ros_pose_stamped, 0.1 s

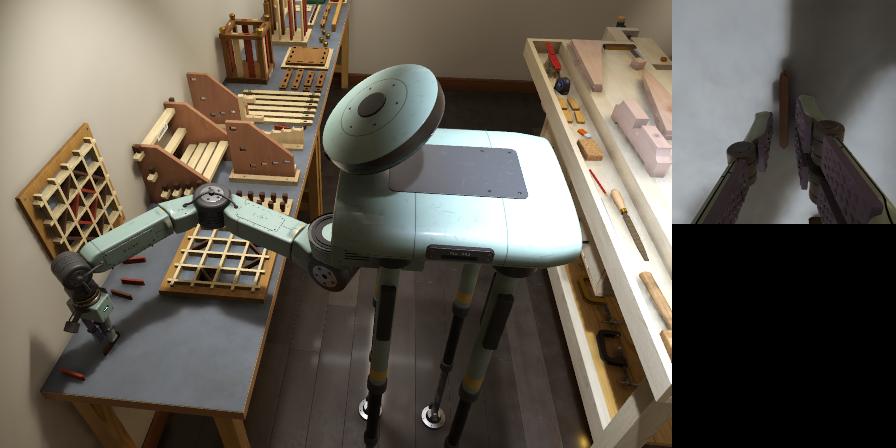R 812 143 51, 0 0 -100, 99 -15 0, 17. Base. Camera 129 834 1133, 9 -73 -68, -99 -11 -1
pose: {position: {x: 0.8124, y: 0.1432, z: 0.0508}, orientation: {x: 0.759, y: 0.651, z: 0.000, w: 0.001}}
gripper: {position: 0.0175}
base: {forward: 0.0000, left: 0.0000, turn_left: 0.000}

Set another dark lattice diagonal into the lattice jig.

pose: {position: {x: 0.8129, y: 0.1433, z: 0.0345}, orientation: {x: 0.759, y: 0.651, z: 0.001, w: 0.001}}
base: {forward: 0.0001, left: 0.0000, turn_left: 0.000}
